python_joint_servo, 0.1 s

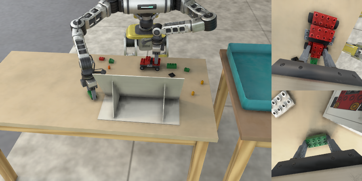R joints 80 42 -93 60 -92 77 -101, 554 -335 17, 0 0 -100, 87 49 0, 63. L joints 90 26 -104 127 -99 78 3, 286 53 57, -1 0 -100, -99 15 0, 42. Torso joints 299. Base. Camera 1615 -70 948, -76 -1 -65, 1 100 -3
right.servo_j([1.388, 0.733, -1.622, 1.053, -1.605, 1.350, -1.760])
right.gripper.move(0.063)
left.servo_j([1.563, 0.445, -1.822, 2.211, -1.726, 1.369, 0.058])
left.gripper.move(0.042)
torso.move(0.299)
base.move(0.000, 0.000, 0.000)

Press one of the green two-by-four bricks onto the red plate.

right.servo_j([1.440, 0.823, -1.662, 1.269, -1.603, 1.364, -1.586])
right.gripper.move(0.053)
left.servo_j([1.613, 0.548, -1.821, 2.265, -1.688, 1.370, 0.150])
torso.move(0.302)
